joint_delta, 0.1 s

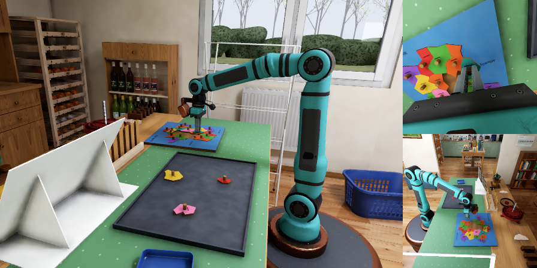R joints 23 0 110 0 70 -12, 591 -220 82, 0 1 -100, 18 98 0, 10. Camera 349 1089 527, 16 -93 -33, -98 -18 4

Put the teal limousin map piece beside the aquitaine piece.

R540541457496497411490
